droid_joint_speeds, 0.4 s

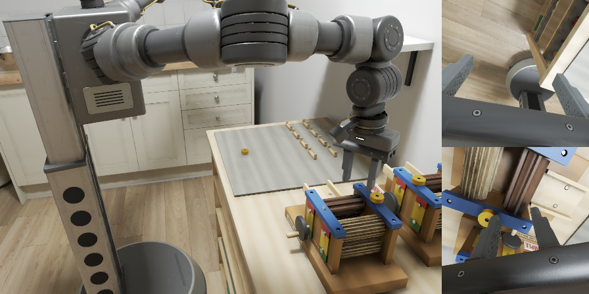R joints 112 58 -124 74 -78 15 78, 519 -577 175, 1 0 -100, -44 90 -1, 41. L joints 118 34 -125 97 -69 21 149, 552 310 220, 0 0 -100, 0 -100 0, 110. Torso joints 742. Base. Camera 68 -1049 575, 27 85 -46, 95 -32 -5

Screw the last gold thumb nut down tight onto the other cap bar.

[0.04, 0.04, 0.04, 1.04, 0.11, -0.22, 0.02, 0.62, 0.00, 0.00, 0.00, 0.00, 0.00, 0.00, 0.00, 0.00, 0.000, 0.000, 0.000, 0.000]
